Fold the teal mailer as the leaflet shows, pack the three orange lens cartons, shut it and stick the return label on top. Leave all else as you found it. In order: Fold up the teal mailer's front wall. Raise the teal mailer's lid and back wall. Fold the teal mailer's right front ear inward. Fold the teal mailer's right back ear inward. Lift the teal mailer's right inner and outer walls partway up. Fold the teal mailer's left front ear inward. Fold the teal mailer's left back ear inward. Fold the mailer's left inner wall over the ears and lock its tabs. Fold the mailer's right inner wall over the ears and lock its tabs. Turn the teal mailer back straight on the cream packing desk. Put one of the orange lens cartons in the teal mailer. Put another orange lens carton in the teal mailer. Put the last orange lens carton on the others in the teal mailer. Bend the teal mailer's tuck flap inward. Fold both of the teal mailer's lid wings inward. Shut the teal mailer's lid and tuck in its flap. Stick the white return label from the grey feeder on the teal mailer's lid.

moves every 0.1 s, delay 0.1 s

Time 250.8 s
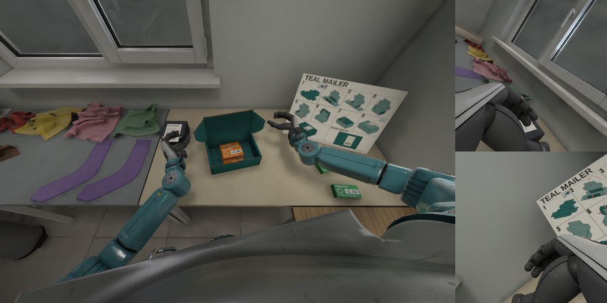C556 R553621373426524563564498577038t515519624i521573625m504573625e614582274 L456621348534523591594502465037t515480624i521429625m504428625e429612233 E487556

R493500499t500506499i500497500m500498500 L507500502t500499500i500499500m500500501
R492499496t500499501i500501501m500501501 L509501500t500502500m500499500
R491499495 L510500500
R489501491m500501500 L515500497
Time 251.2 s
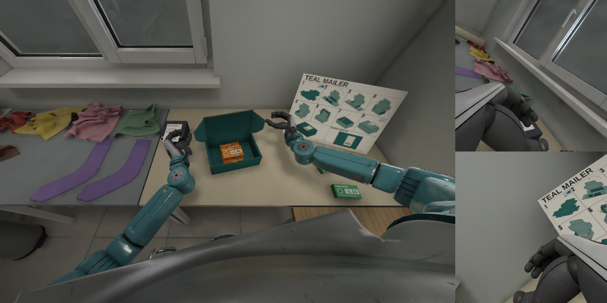C556 R550621373427523564566498575033t515523624i521571625m504572625e613584275 L459621349532523592594502467034t515477624i521428625m504428625e432612235 E487556

R486501486 L521500494
R484500485 L523501494
R483500487 L521500497
R482500490t500499500 L520501501t500501501
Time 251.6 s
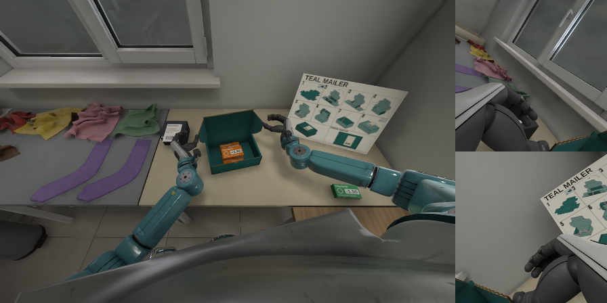C556 R545621368427524564566498575035t515522625i521572625m504572625e612585274 L466621347532523592594502467036t515478624i521428625m504427625e436612235 E487556

R482500493500499500500t500498500 L519500503500501500500
R487501499500493500500 L512500505500507500500t500502501
R493501504501486500500t499497500 L504501506500514500500t500503500e478497505
R496501506501483500500 L500501507500517501500e468495505
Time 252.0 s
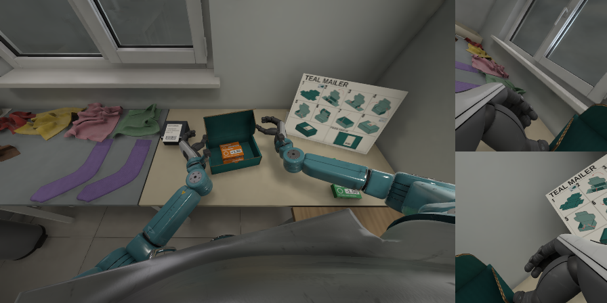C556 R538621365425524562563498578034t516523624i521572625m504572625e610587274 L473621348535523591593502463035t515477625i521428625m504427625e440612236 E487556

R496501506500482500500t499496500 L500501507500518501500
R496500506500482500500 L500501508500518500500t499504500e476494504
R497500506500483499500e499497505 L500501507499518500500t499503501e481495503
R497502506500484499500e499492513 L500501506499516501500e484495504
